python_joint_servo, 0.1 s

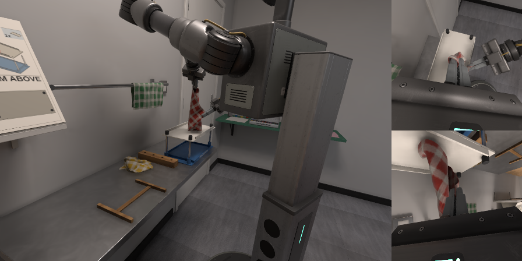R joints 77 40 -103 127 -18 -29 76, 467 -33 270, 36 73 -57, -92 36 -12, 2. L joints 116 24 -102 129 -52 -19 135, 496 23 429, 46 -49 -74, -82 -56 -14, 2. Torso joints 867. Base. Camera -382 667 487, 76 -58 -28, -59 -81 7
right.servo_j([1.351, 0.698, -1.795, 2.214, -0.322, -0.513, 1.331])
right.gripper.move(0.002)
left.servo_j([2.018, 0.422, -1.775, 2.246, -0.912, -0.324, 2.364])
left.gripper.move(0.002)
torso.move(0.867)
base.move(0.000, 0.000, 0.000)

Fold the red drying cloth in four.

right.servo_j([1.478, 0.709, -1.813, 2.206, -0.478, -0.392, 1.377])
right.gripper.move(0.003)
left.servo_j([2.021, 0.425, -1.774, 2.249, -0.913, -0.322, 2.365])
left.gripper.move(0.003)
